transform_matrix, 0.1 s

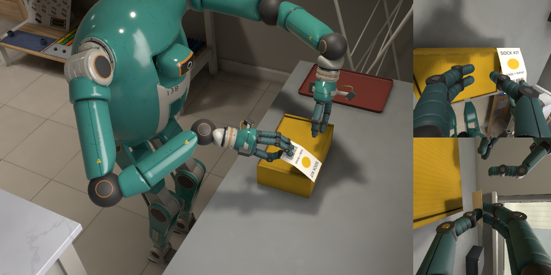R 557 -122 959, 91 32 -25, 26 2 97, 0, tips 0 -7 144, 12 7 146, -12 6 146. L 605 -16 968, 2 -37 -93, 3 -93 37, 26, tips 0 22 145, 12 -21 146, -12 -21 147. Base. Camera 836 -963 1835, -39 62 -68, 88 47 -8
right matrix: -0.316 0.256 0.914 0.557 0.947 0.022 0.321 -0.122 0.062 0.966 -0.249 0.959; gripper: 0.000; thumb: 0.000 -0.007 0.144; index: 0.012 0.007 0.146; middle: -0.012 0.006 0.146
left matrix: 0.999 0.033 0.016 0.605 0.036 -0.927 -0.372 -0.016 0.003 0.373 -0.928 0.968; gripper: 0.026; thumb: 0.000 0.022 0.145; index: 0.012 -0.021 0.146; middle: -0.012 -0.021 0.147
base: 0.000 0.000 0.000

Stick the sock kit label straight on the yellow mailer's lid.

right matrix: -0.323 0.291 0.901 0.533 0.944 0.028 0.329 -0.072 0.071 0.956 -0.283 0.959; thumb: 0.000 0.004 0.139; index: 0.012 -0.002 0.142; middle: -0.012 -0.002 0.142
left matrix: 0.999 0.033 0.016 0.605 0.037 -0.927 -0.373 -0.016 0.002 0.373 -0.928 0.967
